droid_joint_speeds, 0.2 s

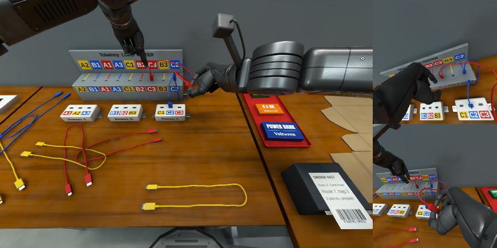R joints 132 41 -104 120 62 -48 122, 534 -10 182, 12 70 -71, 99 -17 0, 5, tips 20 32 107, 20 59 108, 6 45 62, -10 43 56, -22 42 51. L joints 130 25 -102 68 90 -77 63, 680 145 197, -8 -18 -98, -94 -30 13, 10, tips 15 -29 124, 15 -65 126, 6 -43 73, -10 -41 65, -21 -39 59. Torso joints 136. Base. Head 0 36. Camera 201 0 423, 64 0 -76, 0 -100 0

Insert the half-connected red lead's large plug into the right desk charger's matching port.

[-0.05, -0.21, 0.05, 0.00, -0.21, -0.26, 0.39, 1.00, 0.000, 0.000, 0.000, 0.000, 0.000, 0.000, 0.000, 0.000, 0.000, 0.000, 0.000, 0.000, 0.000, 0.000, 0.000, 0.09, 0.12, 0.10, 0.29, 0.28, -0.46, 0.70, 0.89, 0.000, 0.000, 0.000, 0.000, 0.000, 0.000, 0.001, 0.000, 0.005, 0.000, 0.000, 0.000, 0.000, 0.000, 0.000, 0.000, 0.000, 0.000, 0.00, 0.00, 0.00]
